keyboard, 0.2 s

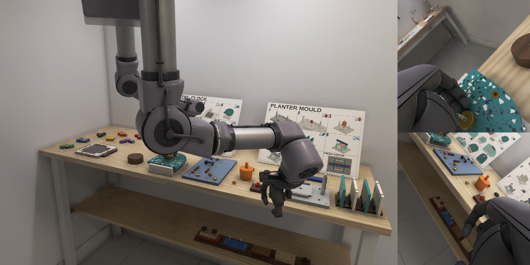R 211 426 692, -2 100 2, -6 -2 100, 20, tips 15 22 108, 23 71 110, 5 43 74, -11 40 66, -27 38 59. L -114 454 1168, 0 100 1, 63 0 78, 35, tips 15 -22 124, 23 -72 125, 5 -72 125, -11 -40 65, -27 -38 60. Base. Camera 511, 1 28 96, 100 -2 0

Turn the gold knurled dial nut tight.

R> x1 L> a1 q21 x7 thumb 0 -7 0 index 0 2 0 middle 0 4 -1 ring 0 0 -1 little 0 0 -1
